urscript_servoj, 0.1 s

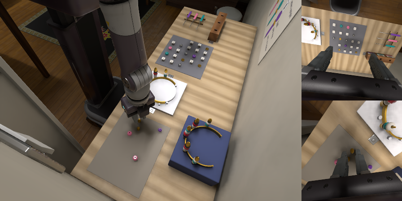R joints 22 33 75 58 0 14 12, 360 -309 825, -1 1 -100, 56 83 0, 22. L joints -10 24 2 135 1 20 9, 345 136 1062, 0 0 -100, 0 100 0, 94. Torso joints 830. Base. Camera 518 -566 1398, -22 49 -84, 90 44 3
servoj([0.3830, 0.5742, 1.3163, 1.0112, 0.0073, 0.2493, 0.2025]) # right
rq_move(195) # right
servoj([-0.1777, 0.4110, 0.0305, 2.3491, 0.0140, 0.3511, 0.1639]) # left
rq_move(0) # left
set_torso([0.830])
set_base([0.000, 0.000, 0.0000])

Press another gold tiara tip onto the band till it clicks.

servoj([0.3808, 0.5720, 1.3186, 1.0129, -0.0001, 0.2451, 0.2095]) # right
set_base([0.000, 0.000, 0.0006])
